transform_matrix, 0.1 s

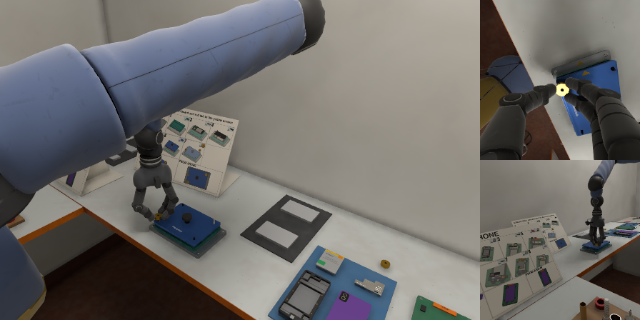R 575 -71 73, 0 0 -100, 82 -57 0, 14, tips 0 -18 176, 15 19 178, -15 20 178. Base. Camera -61 -608 695, 82 34 -47, 40 -91 4
matrix: 0.567 0.824 0.001 0.575 0.824 -0.567 -0.001 -0.071 -0.001 0.001 -1.000 0.073; gripper: 0.014; thumb: 0.000 -0.018 0.176; index: 0.015 0.019 0.178; middle: -0.015 0.020 0.178
base: 0.000 0.000 0.000

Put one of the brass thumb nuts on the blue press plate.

matrix: 0.567 0.824 0.000 0.576 0.824 -0.567 -0.002 -0.072 -0.001 0.001 -1.000 0.073; gripper: 0.000; thumb: 0.000 -0.016 0.175; index: 0.015 0.016 0.177; middle: -0.015 0.018 0.177
